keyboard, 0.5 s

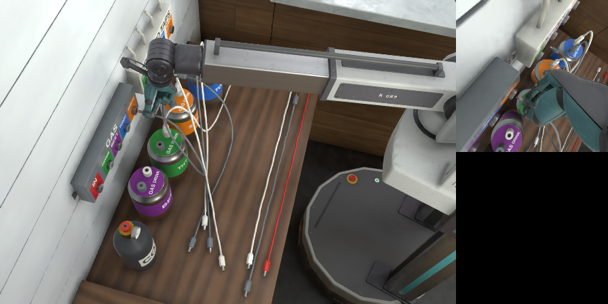R -219 1090 748, -31 80 -50, 15 57 81, 12, tips 15 33 122, 24 61 122, 6 59 123, -8 29 64, -17 31 57. Base. Camera 2155, 0 87 49, 100 0 0

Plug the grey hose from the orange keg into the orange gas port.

> a8 w3 x12 thumb -2 0 0
